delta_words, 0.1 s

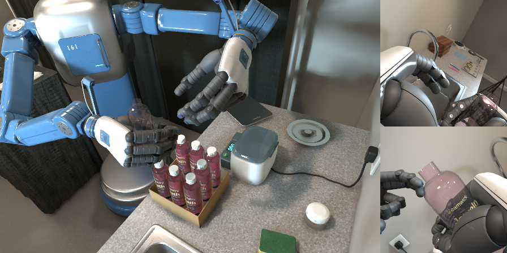R -88 416 476, 93 27 24, 29 -15 -95, 0, tips 22 57 175, 31 70 177, 6 65 176, -17 70 173, -39 71 154. L -45 328 486, -83 54 -15, -18 -1 98, 84, tips 21 -14 177, 34 -119 178, 9 -119 178, -14 -57 94, -30 -55 84. Camera 749, -6 64 76, 100 10 0

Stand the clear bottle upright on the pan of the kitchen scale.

R right 0 tipaway 0t501517495i498486494m500497498r500500500l502497499 L left 49 down 7 near 11 ccw 1 close 1t500500500i500499500m500500500r500499499l500500500
